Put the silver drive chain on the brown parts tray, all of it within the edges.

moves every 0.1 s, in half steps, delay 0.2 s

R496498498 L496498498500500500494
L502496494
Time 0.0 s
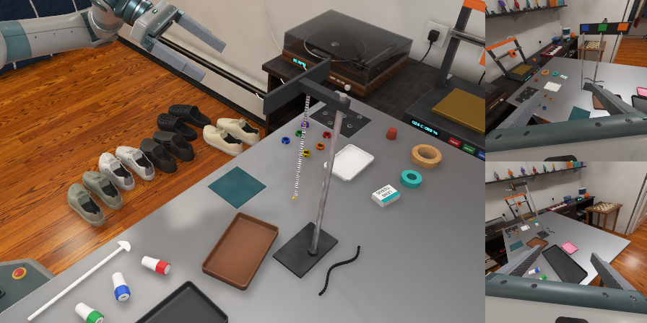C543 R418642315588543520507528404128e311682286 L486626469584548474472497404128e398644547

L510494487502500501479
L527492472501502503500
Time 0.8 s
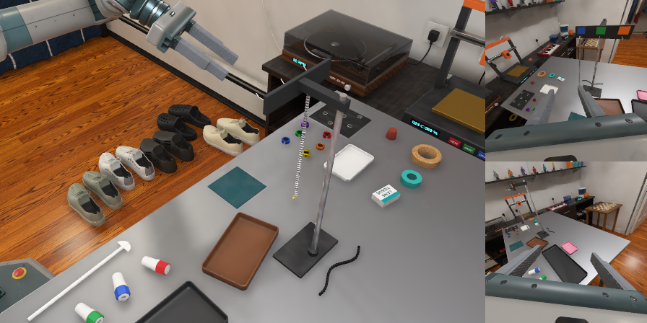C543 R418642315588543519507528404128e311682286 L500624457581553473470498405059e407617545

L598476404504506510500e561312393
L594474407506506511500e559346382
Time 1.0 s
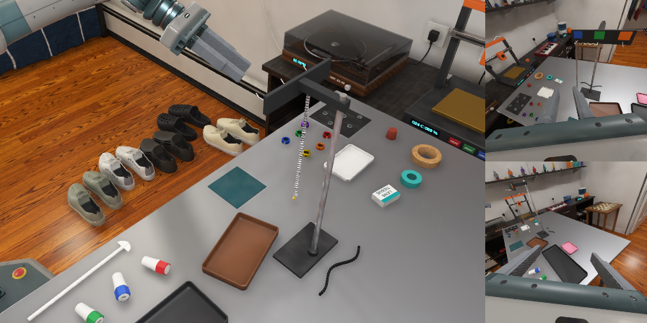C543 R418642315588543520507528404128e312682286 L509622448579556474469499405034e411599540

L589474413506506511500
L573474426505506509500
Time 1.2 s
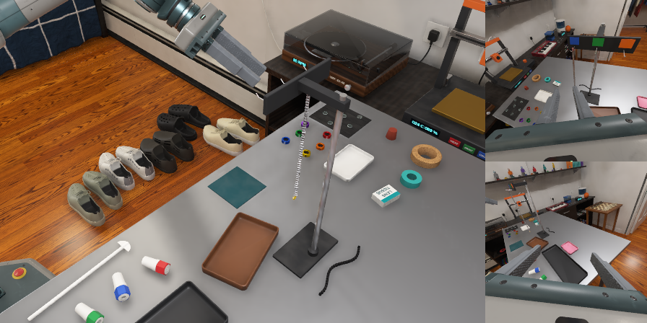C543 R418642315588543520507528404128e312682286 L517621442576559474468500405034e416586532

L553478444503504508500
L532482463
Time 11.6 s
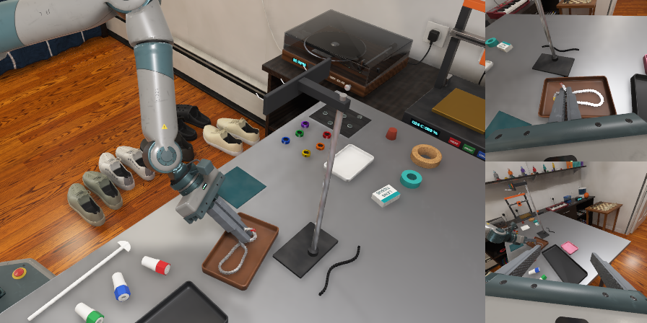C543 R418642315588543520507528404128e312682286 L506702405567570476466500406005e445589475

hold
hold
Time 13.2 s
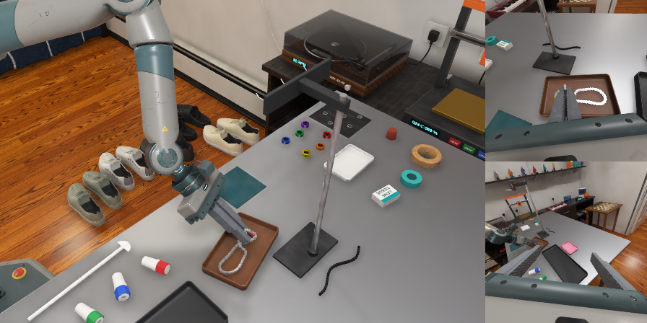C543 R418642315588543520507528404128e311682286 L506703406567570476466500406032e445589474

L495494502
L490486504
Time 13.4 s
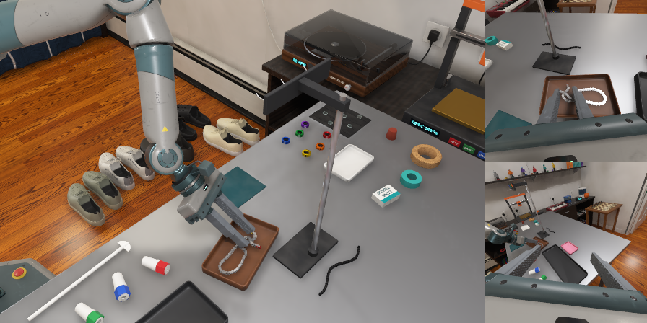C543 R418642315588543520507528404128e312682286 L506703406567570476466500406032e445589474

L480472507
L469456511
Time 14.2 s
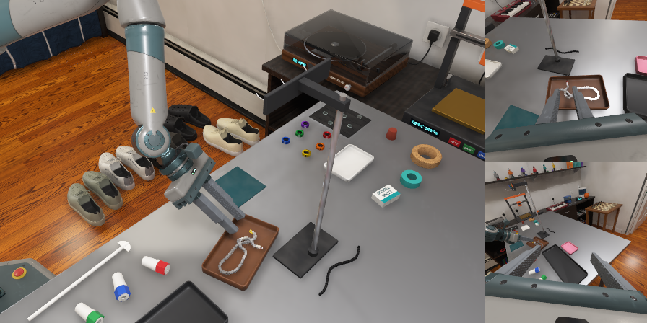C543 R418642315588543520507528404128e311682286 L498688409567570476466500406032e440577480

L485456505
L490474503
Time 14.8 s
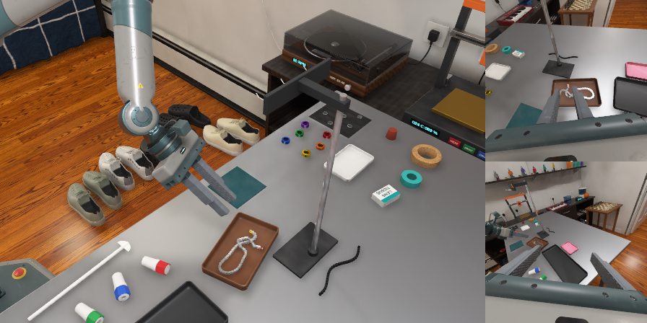C543 R418642315588543520507528404128e312682286 L495680410567570476466500406032e436569482

hold
hold
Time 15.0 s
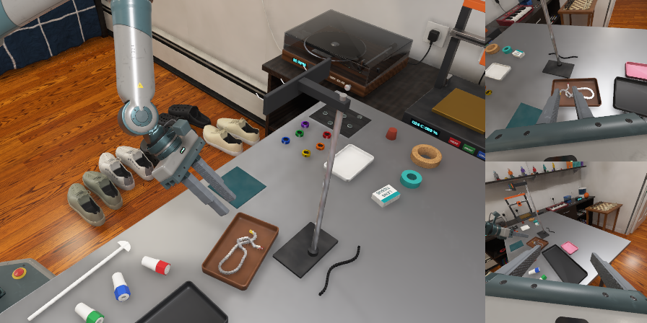C543 R418642315588543520507528404128e312682286 L495680410567570476466500406032e436569482

hold
hold
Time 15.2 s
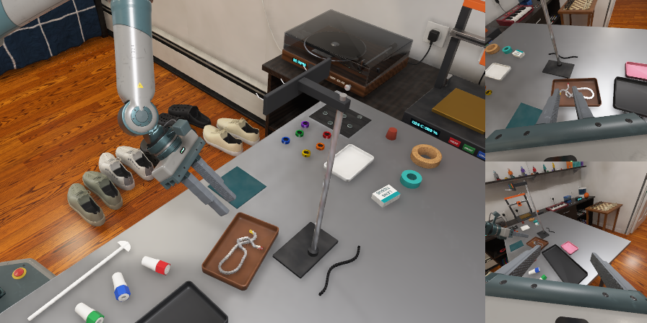C543 R418642315588543520507528404128e312682286 L495680410567570476466500406032e436569482

hold
hold
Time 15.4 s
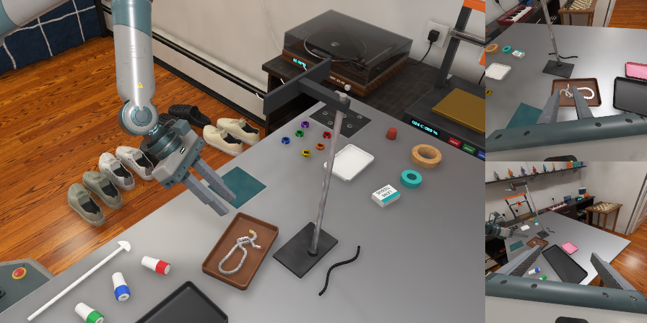C543 R418642315588543520507528404128e312682286 L495680410567570476466500406032e436569482

hold
hold
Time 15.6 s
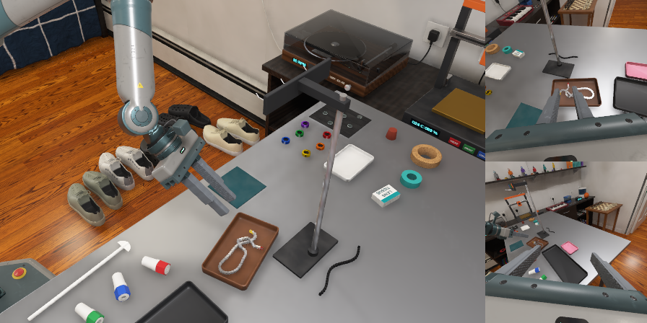C543 R418642315588543520507528404128e312682286 L495680410567570476466500406032e436569482

hold
hold
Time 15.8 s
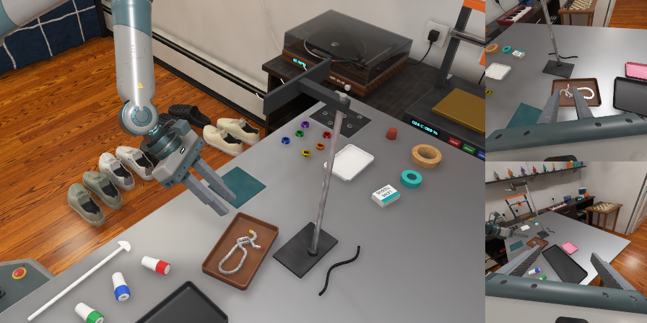C543 R418642315588543520507528404128e312682286 L495680410567570476466500406032e436569482

hold
hold
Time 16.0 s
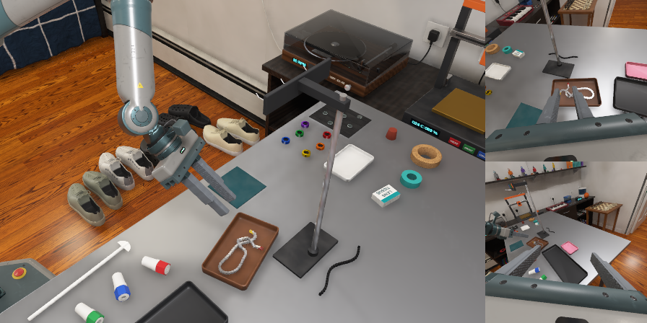C543 R418642315588543520507528404128e312682286 L495680410567570476466500406032e436569482

hold
hold
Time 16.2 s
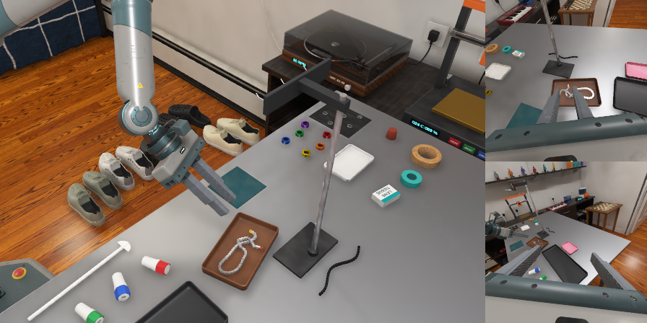C543 R418642315588543520507528404128e312682286 L495680410567570476466500406032e436569482

hold
hold
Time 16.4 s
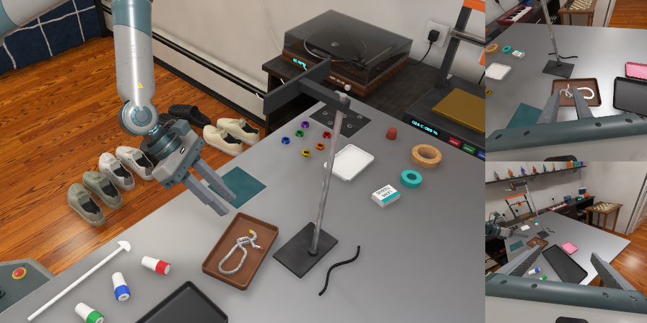C543 R418642315588543520507528404128e312682286 L495680410567570476466500406032e436569482

hold
hold
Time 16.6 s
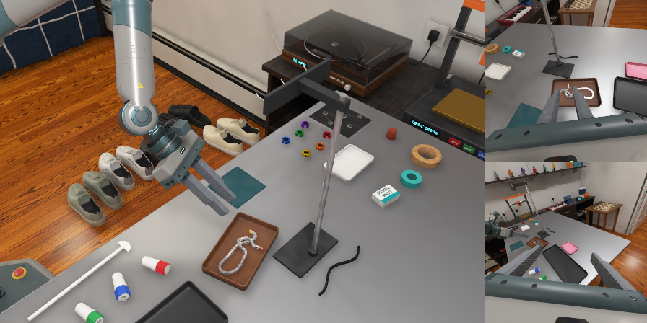C543 R418642315588543520507528404128e312682286 L495680410567570476466500406032e436569482

hold
hold
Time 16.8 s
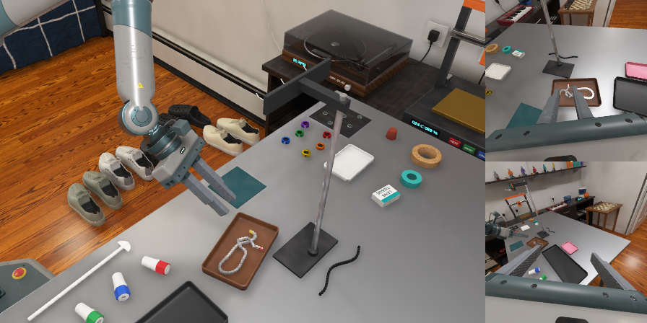C543 R418642315588543520507528404128e312682286 L495680410567570476466500406032e436569482

hold
hold
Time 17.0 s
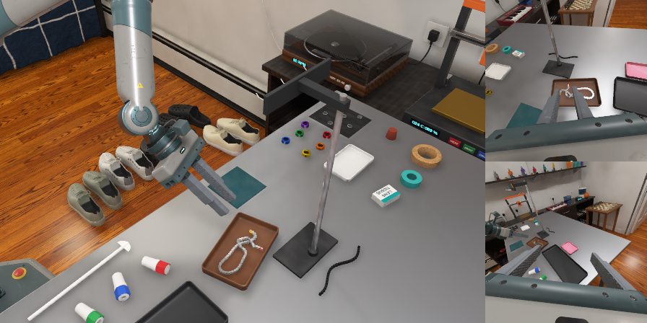C543 R418642315588543520507528404128e312682286 L495680410567570476466500406032e436569482

done
